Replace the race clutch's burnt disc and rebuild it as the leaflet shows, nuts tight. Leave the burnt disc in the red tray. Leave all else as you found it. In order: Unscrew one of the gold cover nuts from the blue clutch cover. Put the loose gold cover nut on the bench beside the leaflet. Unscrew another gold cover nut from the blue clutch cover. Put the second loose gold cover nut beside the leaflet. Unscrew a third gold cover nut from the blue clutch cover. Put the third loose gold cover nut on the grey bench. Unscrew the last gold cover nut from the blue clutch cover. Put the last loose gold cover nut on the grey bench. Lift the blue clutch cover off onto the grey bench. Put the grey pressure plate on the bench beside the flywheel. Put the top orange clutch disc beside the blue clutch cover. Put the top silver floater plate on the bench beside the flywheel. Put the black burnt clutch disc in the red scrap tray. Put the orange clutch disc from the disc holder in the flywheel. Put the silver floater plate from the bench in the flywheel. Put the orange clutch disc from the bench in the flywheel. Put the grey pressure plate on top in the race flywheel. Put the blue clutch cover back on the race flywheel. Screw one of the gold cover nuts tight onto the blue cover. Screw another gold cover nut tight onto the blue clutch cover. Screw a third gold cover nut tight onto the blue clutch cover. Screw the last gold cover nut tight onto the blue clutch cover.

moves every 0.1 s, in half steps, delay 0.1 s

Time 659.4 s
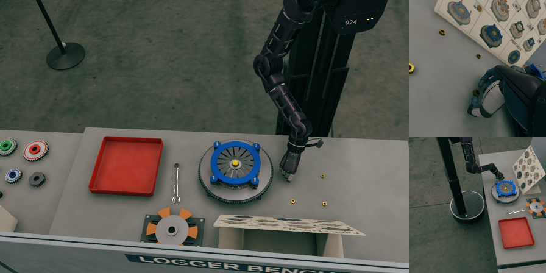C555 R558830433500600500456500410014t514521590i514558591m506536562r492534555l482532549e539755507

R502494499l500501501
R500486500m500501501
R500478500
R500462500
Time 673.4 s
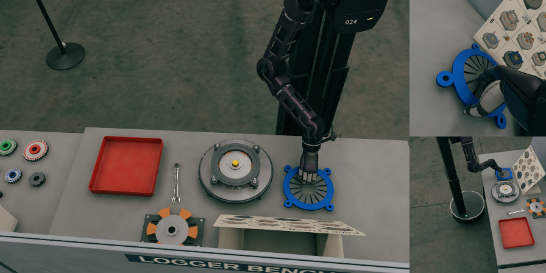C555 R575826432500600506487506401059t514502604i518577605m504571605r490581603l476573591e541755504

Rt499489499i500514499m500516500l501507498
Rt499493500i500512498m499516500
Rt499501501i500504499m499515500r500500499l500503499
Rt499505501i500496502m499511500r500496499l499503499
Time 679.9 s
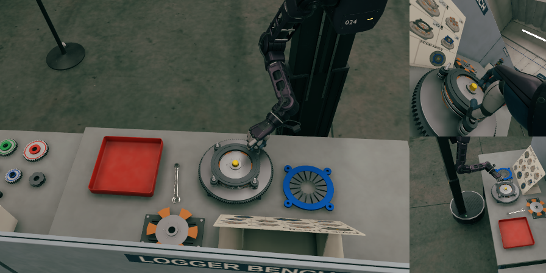C555 R523799444468590471422458453018t514518591i514559592m505537563r492534556l482533550e545753533

hold
Rt500502500
Rt500501499i500496499m500500499
Rt500501500i499500500
Ri500501500
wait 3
Ri503492503m500497504r500498506l500499496
Ri503493503m500501509r500502510
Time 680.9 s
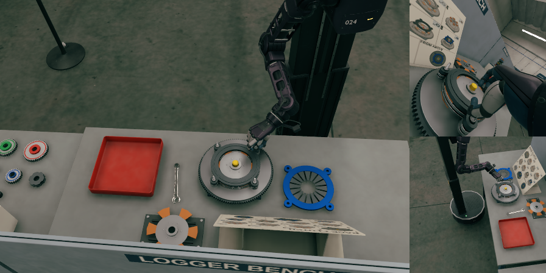C555 R523799444468590471422458453016t514519591i515558592m505536563r492533557l482533549e545753533

Ri503495504m499505511r499503511
Ri501501504m499506512r499505511
Ri500503504m499508511r499506511
Ri500504504m500509511r499507511
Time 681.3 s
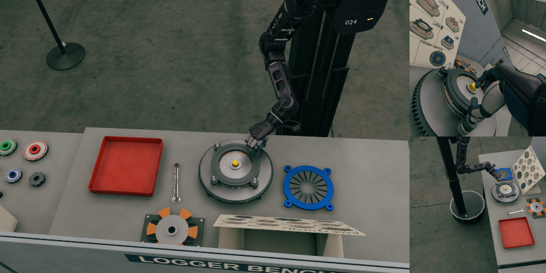C555 R523799444468590471422458453016t514519591i517555597m504540575r491536569l482532546e545753533

Ri500504504m500510510r499509510
Ri500505504m500511509r499510510
Ri500505503m500509508r500511509
Ri500506503m500507507r500509507
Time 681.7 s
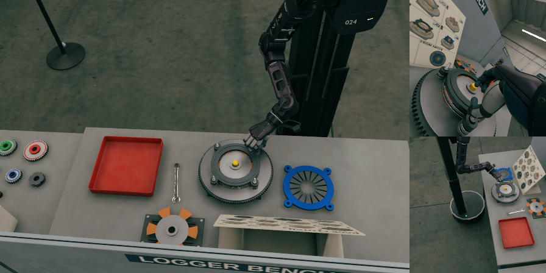C555 R523799444468590471422458453026t514519591i517561603m504554589r490549584l482532546e545753533

Ri500506502m500504506r500506506
Ri500506502m500504505r500504505
Rm500504505r500503505
Rm500497504r500494503
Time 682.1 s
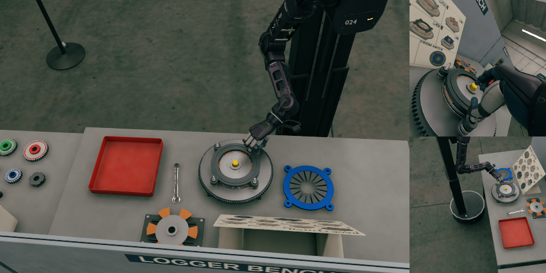C555 R523799444468590471422458453032t514519591i517568605m504559597r490556591l482532546e545753533

Rm500504505r500504504
Rm500505504r500506504
Rm499509504r500510505
Rm499507504r500507504
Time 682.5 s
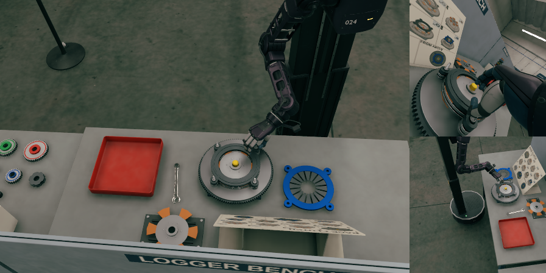C555 R523799444468590471422458453035t514519591i517569605m504564602r490560597l482532546e545753533

Rr500505504
Rr500505503
Rr500505503
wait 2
R502534499
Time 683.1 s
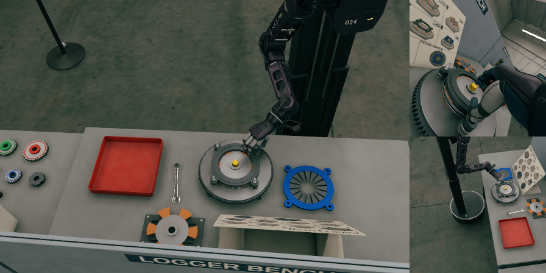C555 R523799444468590471422458453037t514519591i517569605m503569605r490569602l482532546e545753533

R504564499
R504564500
R504538499
R500518500
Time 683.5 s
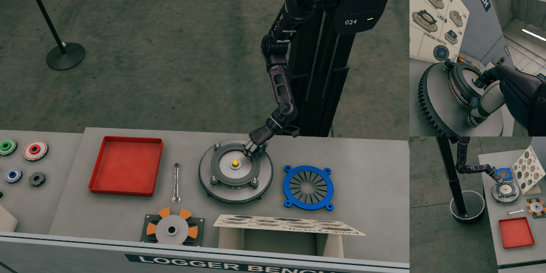C555 R523809444468590471423458453037t514519591i517569605m503569605r490569602l482532546e548755531

R499514498
R495508498
R492504495
R489500494
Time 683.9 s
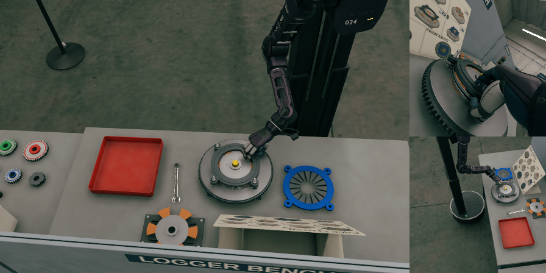C555 R523811443468590471423458453037t514519591i517569605m503569605r490569602l482532546e548755530

R488500492
R489498494
R489500494
Rt500502499
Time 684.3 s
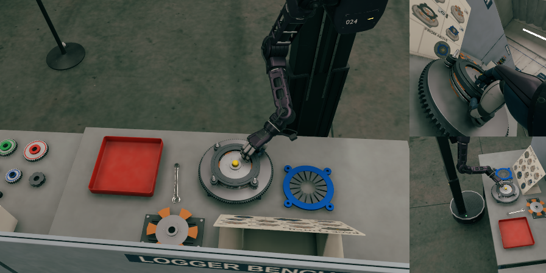C555 R521811443469591471422458453039t514517591i517569605m503569605r490569602l482532546e547755529

hold
R493500492e492498495
Re492498495
R493498492
R491496493
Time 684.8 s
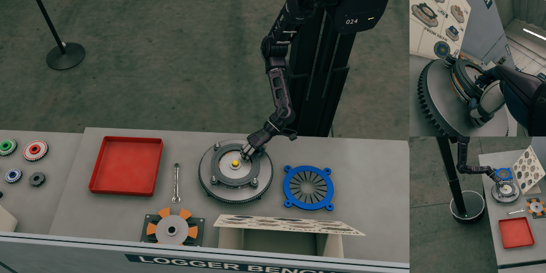C555 R521811443469591471422458453040t514517592i517569605m503569605r490569602l482532546e546755529

hold
R492496495
R493494494500502500500
R493492492501502497500
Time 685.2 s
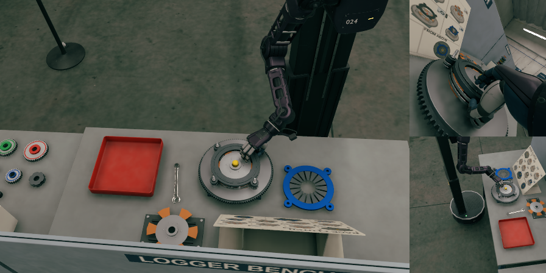C555 R521810443469591472422459453040t515516592i517569605m503569605r490569602l482532546e546755529

R493488492502500495500
R493486494502500495500
R494484496502500495500
R494480496502500495500
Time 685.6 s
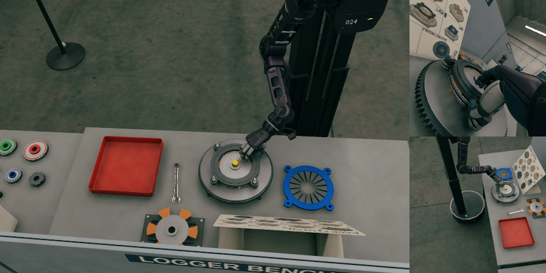C555 R520809443472592473421462452040t515516593i517569605m503569605r490569602l482532546e545754529

R494476496502500495500
R494476496502500493500
R492478495502500484500
R492480495501500474500
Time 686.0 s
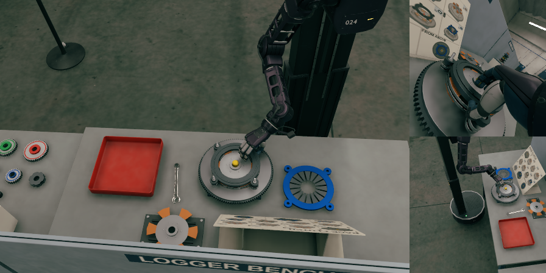C555 R520807442476594475419467452043t515514594i517569605m503569605r490569602l482532546e542753530

R492486495498500467500
R492490495495500465500
R492494495495498465500
R492496495497498469500e456480502
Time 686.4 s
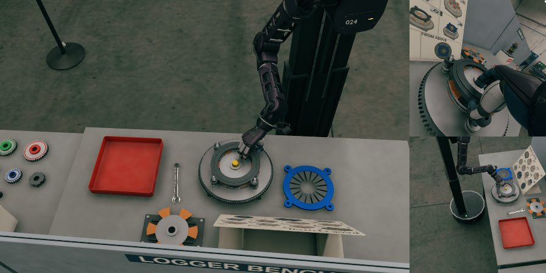C555 R520806442496596474414484452042t514514594i517569605m503569605r490569602l482532546e537751531

Re465484498
R494494496499500492500
hold
hold
